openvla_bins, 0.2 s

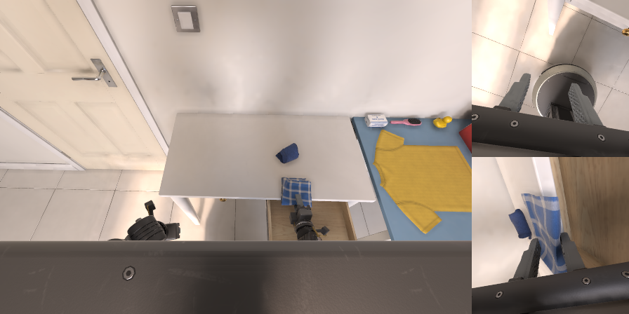R 261 186 882, 4 -57 82, -2 82 57, 32. L -239 265 728, -5 31 95, 99 -10 9, 59. Base. Head 0 60. Camera 1626, 0 -50 -87

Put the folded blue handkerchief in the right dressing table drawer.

128 128 126 128 128 128 68 128 128 128 128 128 128 137 128 128 128 128 128
